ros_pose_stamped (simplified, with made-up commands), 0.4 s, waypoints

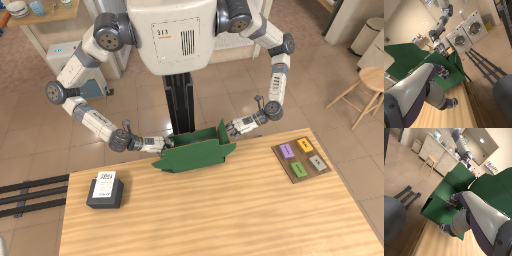R 298 -133 882, 0 26 -96, -1 96 26, 46, tips 15 18 125, 25 80 126, 7 79 125, -10 40 66, -22 39 60. L 285 195 887, 1 -39 -92, -4 92 -39, 61, tips 15 -10 125, 24 -84 125, 7 -90 126, -10 -41 66, -21 -39 60. Base. Camera 804 -64 1762, -56 8 -82, 19 98 -4
right_pose: {position: {x: 0.2978, y: -0.1332, z: 0.8820}, orientation: {x: -0.004, y: 0.991, z: 0.132, w: 0.002}}
right_gripper: {position: 0.0461}
right_thumb: {thumb_x: 0.0153, thumb_y: 0.0184, thumb_z: 0.1245}
right_index: {index_x: 0.0246, index_y: 0.0803, index_z: 0.1258}
right_middle: {middle_x: 0.0067, middle_y: 0.0787, middle_z: 0.1253}
right_ring: {ring_x: -0.0099, ring_y: 0.0400, ring_z: 0.0661}
right_little: {little_x: -0.0217, little_y: 0.0389, little_z: 0.0595}
left_pose: {position: {x: 0.2854, y: 0.1952, z: 0.8874}, orientation: {x: -0.021, y: 0.979, z: -0.201, w: 0.003}}
left_gripper: {position: 0.0614}
left_thumb: {thumb_x: 0.0147, thumb_y: -0.0104, thumb_z: 0.1246}
left_index: {index_x: 0.0239, index_y: -0.0836, index_z: 0.1255}
left_middle: {middle_x: 0.0067, middle_y: -0.0899, middle_z: 0.1260}
left_ring: {ring_x: -0.0099, ring_y: -0.0405, ring_z: 0.0660}
left_little: {little_x: -0.0211, little_y: -0.0392, little_z: 0.0595}
base: {forward: 0.0000, left: 0.0000, turn_left: 0.000}

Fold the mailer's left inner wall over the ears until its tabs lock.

right_pose: {position: {x: 0.2963, y: -0.1308, z: 0.8717}, orientation: {x: -0.005, y: 0.994, z: 0.113, w: -0.001}}
right_gripper: {position: 0.0400}
right_thumb: {thumb_x: 0.0154, thumb_y: 0.0184, thumb_z: 0.1245}
right_index: {index_x: 0.0234, index_y: 0.0690, index_z: 0.1250}
right_middle: {middle_x: 0.0066, middle_y: 0.0778, middle_z: 0.1263}
right_ring: {ring_x: -0.0100, ring_y: 0.0401, ring_z: 0.0660}
right_little: {little_x: -0.0216, little_y: 0.0394, little_z: 0.0590}
left_pose: {position: {x: 0.2618, y: 0.2610, z: 0.8611}, orientation: {x: -0.052, y: 0.975, z: -0.214, w: 0.012}}
left_gripper: {position: 0.0599}
left_thumb: {thumb_x: 0.0148, thumb_y: -0.0104, thumb_z: 0.1247}
left_index: {index_x: 0.0233, index_y: -0.0834, index_z: 0.1255}
left_middle: {middle_x: 0.0069, middle_y: -0.0865, middle_z: 0.1252}
left_ring: {ring_x: -0.0100, ring_y: -0.0405, ring_z: 0.0661}
left_little: {little_x: -0.0208, little_y: -0.0393, little_z: 0.0593}
base: {forward: 0.0000, left: -0.0007, turn_left: 0.000}
